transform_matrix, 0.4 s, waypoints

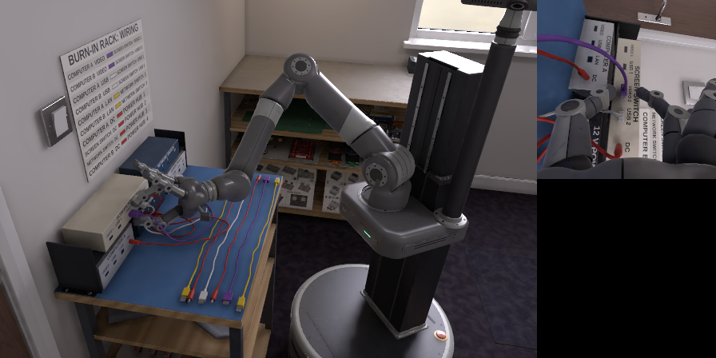R 753 -81 107, 98 20 4, -6 6 100, 33, tips 0 -30 176, 30 125 157, 0 27 178, -30 120 161. Base. Camera 811 855 756, -34 -78 -52, -92 38 3
matrix: -0.198 -0.058 0.978 0.753 0.977 0.062 0.202 -0.081 -0.072 0.996 0.044 0.107; gripper: 0.033; thumb: 0.000 -0.030 0.176; index: 0.030 0.125 0.157; middle: 0.000 0.027 0.178; ring: -0.030 0.120 0.161
base: 0.000 0.000 0.000

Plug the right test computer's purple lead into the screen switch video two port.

matrix: -0.198 -0.058 0.978 0.736 0.977 0.062 0.202 -0.086 -0.072 0.996 0.044 0.107; gripper: 0.032; thumb: 0.000 -0.029 0.176; middle: 0.000 0.026 0.178; ring: -0.030 0.123 0.159
